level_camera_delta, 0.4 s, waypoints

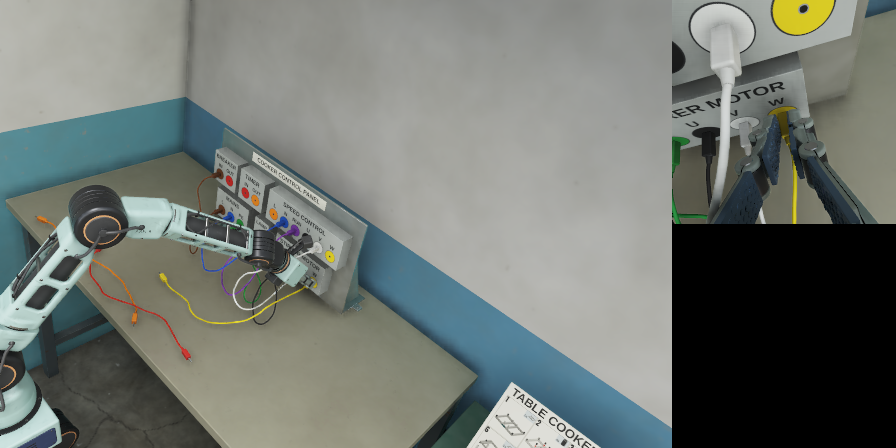R 121 979 1120, 48 71 52, 73 0 -68, 10. Base. Camera 1072, 12 57 81, 98 -20 0

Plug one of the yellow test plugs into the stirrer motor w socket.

R501501501501500498516 B501500500
